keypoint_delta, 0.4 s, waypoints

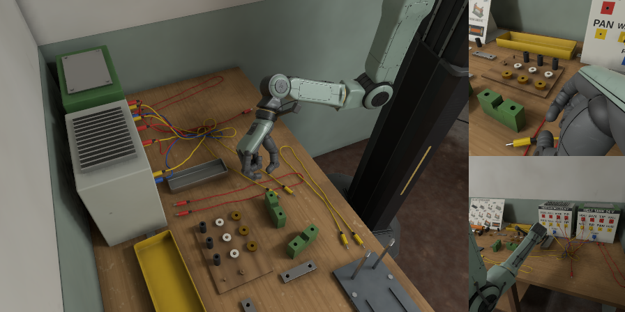R 83 777 623, 29 83 -47, -85 -1 -53, 6, tips 22 38 129, 24 75 131, 8 52 89, -14 49 80. Base. Camera 827, 0 74 67, 100 1 0

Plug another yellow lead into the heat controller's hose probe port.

R506499488502504510496504504t499500500i500500500m500500500r500500499 B500500500
